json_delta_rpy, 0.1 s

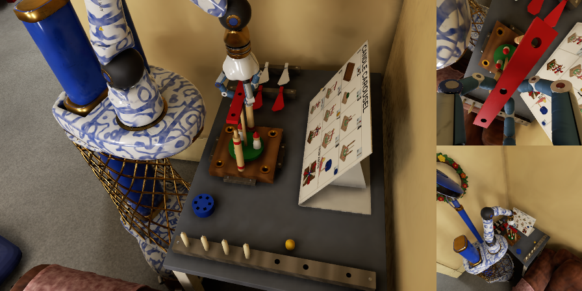R 353 120 1028, 0 0 -100, 96 30 -1, 34, tips 0 -31 132, 19 11 132, -19 11 132. Base. Camera 758 -490 1694, -43 49 -75, 84 52 -14

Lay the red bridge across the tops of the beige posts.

{"arm": {"position": {"x": -0.3, "y": 0.3, "z": -2.3}, "grip": 0.21}}
